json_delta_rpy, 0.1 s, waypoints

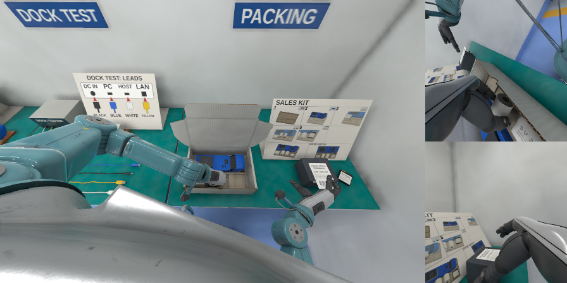R 400 -243 152, 86 -1 -50, 25 -87 43, 96, tips 15 -12 123, 21 106 124, 4 106 125. L 328 100 50, 32 24 -91, -28 95 15, 22, tips 16 -21 124, 16 -71 125, 6 -45 63. Base. Head 20 54. Camera 108 25 649, 55 20 -81, 34 -94 0

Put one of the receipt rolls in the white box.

{"right": {"position": {"x": -0.2, "y": -0.1, "z": -0.2}}, "left": {"position": {"x": -1.9, "y": -0.7, "z": -14.0}, "rotation": {"roll": -0.1, "pitch": 0.0, "yaw": 0.0}, "grip": 0.07, "thumb": {"thumb_x": 0.6, "thumb_y": -12.9, "thumb_z": -2.7}, "index": {"index_x": 1.3, "index_y": 11.9, "index_z": -2.6}, "middle": {"middle_x": 0.0, "middle_y": -0.1, "middle_z": 0.0}}, "base": {"forward": 0.1, "left": 0.1, "turn_left": 0.0}}
